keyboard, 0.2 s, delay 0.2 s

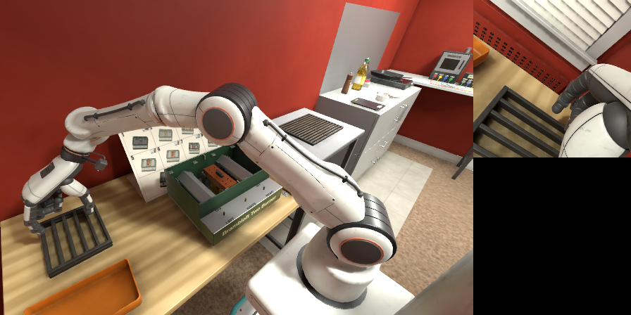R -466 537 413, -2 100 -1, -74 -2 -67, 64, tips 21 8 177, 21 125 178, 9 62 106, -14 57 94, -31 55 85. Base. Camera 1401, 4 57 82, 100 -7 0

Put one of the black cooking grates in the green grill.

> d1 f4 x1
